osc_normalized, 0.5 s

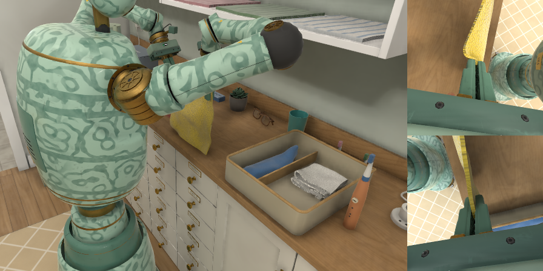R 367 -117 219, 8 13 -99, 100 -2 8, 3. L 369 101 224, 8 -60 -80, -100 -5 -7, 3. Base. Camera -200 -855 600, 52 70 -49, 81 -58 3

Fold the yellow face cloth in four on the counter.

[0.274, 0.001, -0.197, -0.003, -0.103, -0.010, 0.94, 0.263, -0.001, -0.197, 0.038, -0.110, 0.025, 0.94, 0.000, 0.000, 0.000]
